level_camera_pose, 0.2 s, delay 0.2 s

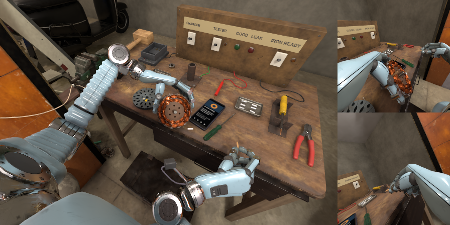R 199 400 196, 33 34 88, 92 -34 -21, 0, tips 18 81 126, 19 97 127, 6 71 80, -10 64 58, -22 63 51. L 18 401 369, 10 82 -57, -98 -3 -21, 108, tips 16 -21 126, 25 -155 127, 7 -150 128, -11 -147 122, -27 -149 106. Camera 1224, 0 76 65, 100 0 0
R550600299533534588592466479000t500500500i500500500m500500500r500500500l500500500 L505600342510582443402497479108t500500500i500500500m500500500r500500500l500500500

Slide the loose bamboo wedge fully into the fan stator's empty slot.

R542598304524542588585448502000t498509497i501490496m501499496l501499501 L505600342510582443402497479100t500486503i498521505m500512502
